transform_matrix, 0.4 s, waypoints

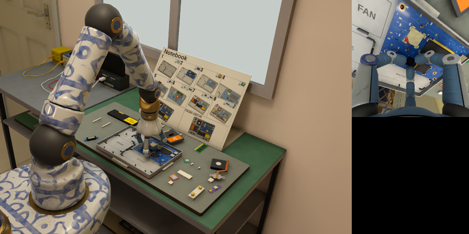R 462 23 32, 2 -1 -100, 0 -100 1, 19, tips 0 -17 132, 16 9 133, -15 9 132. Base. Camera -360 -677 812, 70 50 -50, 61 -79 7
matrix: 1.000 -0.001 0.021 0.462 -0.001 -1.000 -0.007 0.023 0.021 0.007 -1.000 0.032; gripper: 0.019; thumb: 0.000 -0.017 0.132; index: 0.016 0.009 0.133; middle: -0.015 0.009 0.132
base: 0.000 0.000 0.000

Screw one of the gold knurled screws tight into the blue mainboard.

matrix: 1.000 -0.001 0.014 0.462 -0.001 -1.000 -0.013 0.023 0.014 0.013 -1.000 0.050; thumb: 0.000 -0.018 0.132; index: 0.015 0.008 0.133; middle: -0.015 0.008 0.132
